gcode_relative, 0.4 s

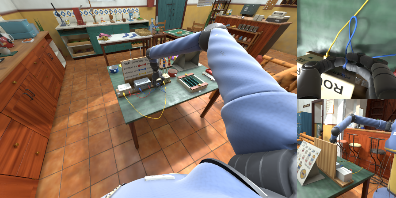R 930 -340 46, 3 -26 -97, -30 92 -26, 1, tips 0 -14 159, 15 9 161, -15 10 160. Base. Camera 135 -25 706, 67 -17 -72, -24 -97 0

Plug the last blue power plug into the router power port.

G91 G1 X7.8 Y1.5 Z0.2 A0.0 B0.0 C0.0 S0.0
